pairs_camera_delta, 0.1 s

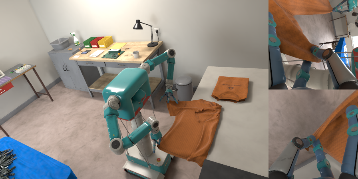R 180 402 1457, 24 81 54, 88 5 -47, 0, tips 0 -3 123, 76 0 122, 0 6 128, -85 0 118. L 317 116 1799, -14 85 -51, 5 -51 -86, 0, tips 0 2 123, 85 0 117, 0 -7 128, -75 0 122. Base. Camera 2000, -23 -81 -54

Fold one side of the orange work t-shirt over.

R: position x=+2 y=-7 z=-8 rotation rx=+0.0 ry=+0.0 rz=+0.1 thumb thumb_x=+0 thumb_y=+30 thumb_z=-26 index index_x=+0 index_y=+0 index_z=+0 middle middle_x=+0 middle_y=-49 middle_z=-48 ring ring_x=-1 ring_y=+0 ring_z=+0 | L: position x=+2 y=-17 z=-16 rotation rx=+1.0 ry=-7.6 rz=+1.8 thumb thumb_x=+0 thumb_y=-30 thumb_z=-26 index index_x=+1 index_y=+0 index_z=+0 middle middle_x=+0 middle_y=+51 middle_z=-49 ring ring_x=+0 ring_y=+0 ring_z=+0
